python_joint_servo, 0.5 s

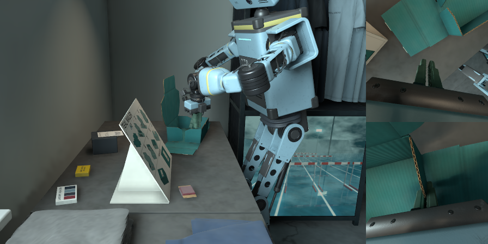R joints 63 48 -95 121 32 -78 105, 335 -214 25, 25 -9 -96, -37 -93 -1, 2. L joints 78 46 -85 114 74 -76 2, 385 163 134, -3 -17 -98, -91 -41 10, 7. Torso joints 492. Base. Camera 703 1601 540, -17 -95 -26, -99 17 1
right.servo_j([1.098, 0.839, -1.663, 2.104, 0.551, -1.362, 1.837])
right.gripper.move(0.002)
left.servo_j([1.364, 0.805, -1.488, 1.990, 1.291, -1.333, 0.032])
left.gripper.move(0.007)
torso.move(0.492)
base.move(0.000, 0.000, 0.000)

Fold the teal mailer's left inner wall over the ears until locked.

right.servo_j([1.078, 0.830, -1.677, 2.083, 0.499, -1.347, 1.855])
right.gripper.move(0.003)
left.servo_j([1.335, 0.858, -1.432, 1.850, 1.370, -1.341, 0.487])
left.gripper.move(0.008)
